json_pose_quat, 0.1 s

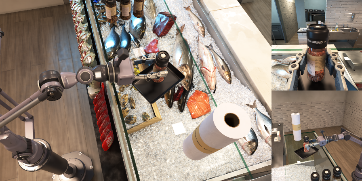R 618 10 1473, 99 -5 -10, -6 -100 -1, 41. Camera 424 -328 2028, 15 44 -89, 96 -27 3
{"arm": {"position": [0.618, 0.010, 1.473], "rotation": [0.016, 0.742, -0.024, 0.670], "gripper": 0.041}}

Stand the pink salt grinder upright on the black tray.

{"arm": {"position": [0.615, 0.006, 1.459], "rotation": [0.018, 0.742, -0.026, 0.669], "gripper": 0.032}}
